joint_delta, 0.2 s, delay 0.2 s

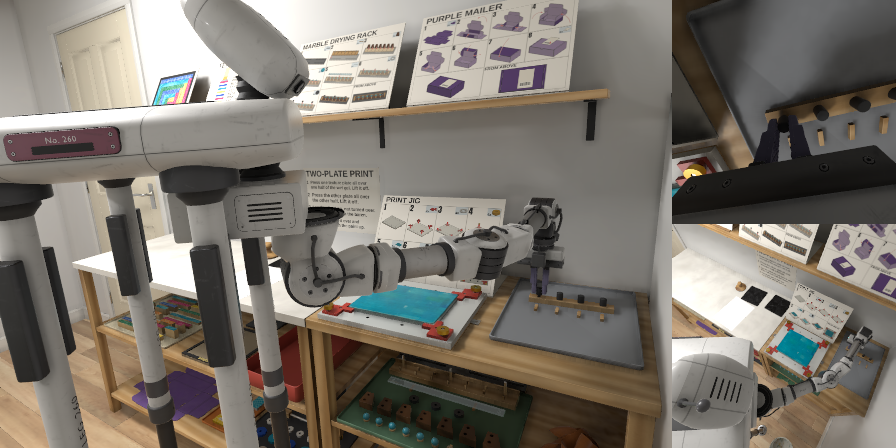R joints -11 84 -75 41 75 -95 -5, 845 352 842, 0 0 -100, 82 -58 0, 15. Torso joints 592. Base. Camera 281 -719 1326, 1 97 -23, 100 -3 -7

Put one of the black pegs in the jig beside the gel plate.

R596497514730524437626486 B500500500
